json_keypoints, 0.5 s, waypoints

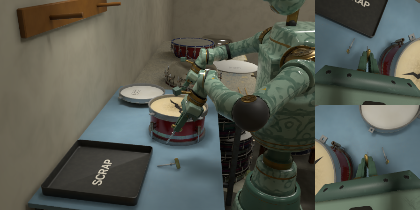R 454 -214 122, 52 -1 -86, -4 -100 -1, 7. L 444 218 132, 46 2 -89, 16 -99 5, 7. Base. Camera 388 1234 649, 12 -91 -39, -99 -14 2
{"right": {"points": [392.4, -212.3, 224.6, 454.7, -200.4, 121.9, 453.8, -227.5, 121.7]}, "left": {"points": [388.2, 214.6, 238.5, 446.1, 204.2, 133.0, 441.9, 230.9, 131.5]}, "base": [0.0, 0.0, 0.000]}

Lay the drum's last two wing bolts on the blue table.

{"right": {"points": [331.4, -215.0, 132.6, 433.8, -205.2, 70.1, 433.8, -225.5, 70.1]}, "left": {"points": [333.4, 221.8, 137.9, 434.3, 210.7, 73.1, 434.4, 230.7, 72.9]}, "base": [0.0, -0.1, 0.000]}
